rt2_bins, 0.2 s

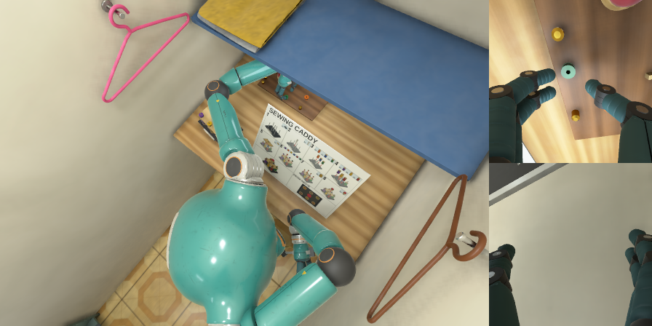R 266 -113 109, 17 -99 -1, 35 7 -93, 126, tips 0 -75 146, 12 74 147, -12 74 147. L 161 686 58, 1 0 -100, 76 65 0, 34, tips 0 26 146, 12 -25 146, -12 -25 146. Base. Camera 162 35 1073, -15 28 -95, 99 10 -13

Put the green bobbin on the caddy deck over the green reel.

0 128 128 128 128 128 128 0 128 128 128 128 128 128 128 128 128 128 128 127 128 128 128 191 128 127 128 128 130 128 128 130 128 128 128 128
